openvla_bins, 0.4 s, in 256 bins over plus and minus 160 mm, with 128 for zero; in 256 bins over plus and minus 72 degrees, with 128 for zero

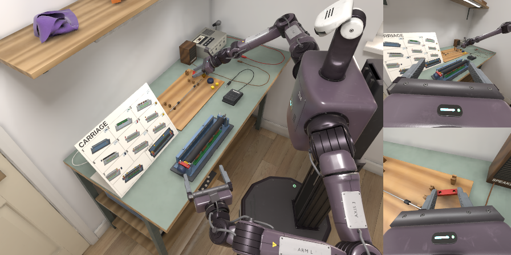R 21 -328 1620, -78 34 52, 12 -74 66, 51. L 40 152 886, -24 -65 72, 97 -22 12, 110. Base. Camera 1032, -5 -66 -75

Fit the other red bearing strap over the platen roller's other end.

145 148 71 127 115 113 95 128 128 128 128 128 128 255 128 128 128
